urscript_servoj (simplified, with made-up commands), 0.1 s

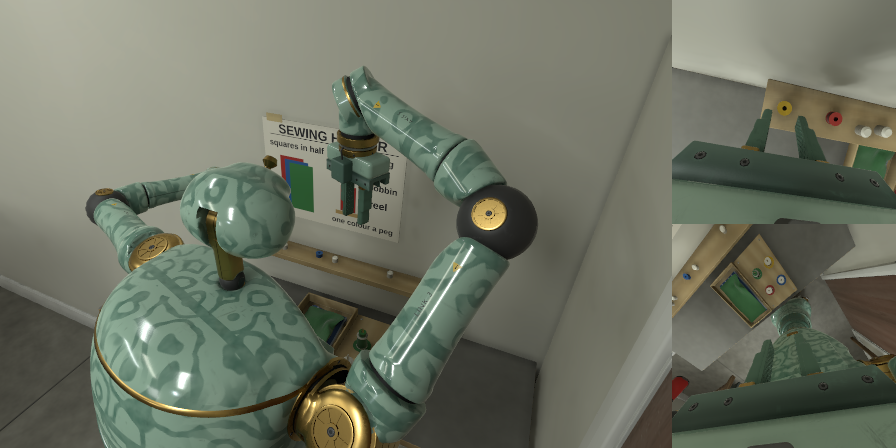R joints 146 14 -87 89 -88 130 -137, 316 -18 1354, 0 0 -100, -13 -99 0, 30. L joints 111 92 -111 99 102 -79 50, 431 569 1007, 31 10 -94, 30 -95 0, 34. Torso joints 358. Base. Camera -196 -446 1749, 62 58 -53, 68 -73 1
right: servoj([2.5402, 0.2430, -1.5261, 1.5486, -1.5348, 2.2624, -2.3947])
right: rq_move(185)
left: servoj([1.9445, 1.6002, -1.9418, 1.7244, 1.7864, -1.3833, 0.8666])
left: rq_move(177)
set_torso([0.358])
set_base([0.000, 0.000, 0.0000])

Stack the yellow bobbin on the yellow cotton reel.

left: servoj([1.9387, 1.5956, -1.9440, 1.7116, 1.7750, -1.3665, 0.8630])
set_base([0.000, 0.000, -0.0001])
